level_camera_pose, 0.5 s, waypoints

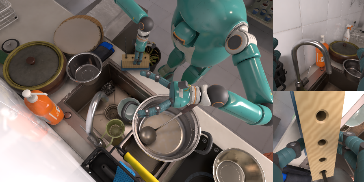R 31 935 642, -18 96 -20, 2 -20 -98, 38, tips 0 -27 145, 12 28 146, -12 29 146. L 44 577 264, -100 7 6, 6 3 100, 126, tips 0 75 145, 12 -74 147, -12 -74 147. Base. Camera 1228, 3 91 42, 100 -4 0
R508734410482596480502480402038t500500500i500500500m500500500 L511644316400507506506503600126t500500500i500500500m500500500 B500500500

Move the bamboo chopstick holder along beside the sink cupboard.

R514733405496596473555480419023t500530487i500474491m500474491
